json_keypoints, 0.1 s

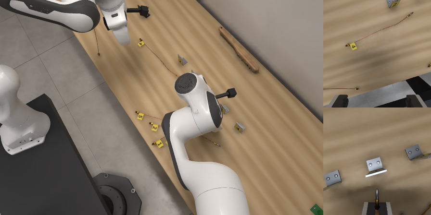R 709 -71 63, 36 -12 -93, -31 -95 0, 4. L 589 328 211, 7 -6 -100, -33 -94 3, 80. Camera 402 -320 954, 16 37 -91, 83 -55 -8
{"right": {"points": [665.6, -56.8, 174.5, 712.3, -59.5, 63.3, 704.8, -82.8, 63.4]}, "left": {"points": [581.5, 334.4, 330.4, 573.1, 280.4, 212.5, 605.8, 374.9, 209.3]}}

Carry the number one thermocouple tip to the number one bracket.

{"right": {"points": [664.0, -55.9, 157.1, 710.8, -61.0, 46.2, 704.7, -80.2, 46.4]}, "left": {"points": [581.5, 334.7, 330.3, 573.1, 280.7, 212.4, 605.8, 375.2, 209.2]}}
